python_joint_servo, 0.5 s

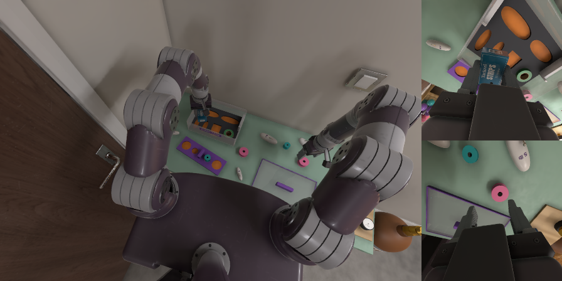R joints 21 55 26 85 2 13 -47, 431 -333 891, 2 0 -100, 41 -91 1, 63. L joints 1 55 30 66 0 29 21, 516 195 913, 0 0 -100, 36 -93 0, 44. Torso joints 864. Base. Camera 4 14 1718, 42 11 -90, 25 -97 0
right.servo_j([0.374, 0.959, 0.447, 1.486, 0.031, 0.232, -0.825])
right.gripper.move(0.063)
left.servo_j([0.015, 0.958, 0.528, 1.150, -0.004, 0.500, 0.362])
left.gripper.move(0.044)
torso.move(0.864)
base.move(0.000, 0.000, 0.000)

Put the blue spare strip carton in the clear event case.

right.servo_j([0.437, 1.089, 0.408, 1.351, 0.010, 0.285, -0.842])
left.servo_j([-0.081, 0.957, 0.535, 1.157, 0.007, 0.494, 0.080])
left.gripper.move(0.034)
